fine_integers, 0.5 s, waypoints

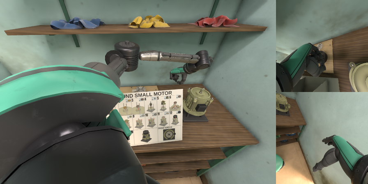R 259 -376 481, 0 0 -100, 99 14 0, 96, tips 15 -12 123, 21 106 124, 4 106 125, -13 107 122, -28 104 102. L 545 383 228, 1 3 -100, -9 -100 -3, 0, tips 17 -35 106, 19 -56 108, 7 -44 66, -10 -42 58, -21 -41 53. Base. Head 57 39. Camera 50 72 586, 42 65 -63, 84 -55 -1
25917,-37595,48113,20633,23662,51,9600,1494,-1205,12306,2111,10566,12423,395,10633,12532,-1255,10669,12162,-2816,10436,10223,54451,38284,22799,-31062,1387,-159,0,1697,-3500,10634,1863,-5569,10782,658,-4418,6594,-1031,-4168,5836,-2138,-4075,5288,0,0,0,9927,6810

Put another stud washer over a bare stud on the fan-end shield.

25916,-37605,48097,20638,23667,61,9600,1492,-1200,12307,2112,10562,12425,393,10631,12533,-1256,10666,12164,-2816,10434,10224,55859,27598,23389,-31125,443,-91,34,1691,-3735,10509,1898,-5316,10669,657,-4431,6734,-1031,-4168,6037,-2084,-3999,5406,3,-1,0,9915,6810
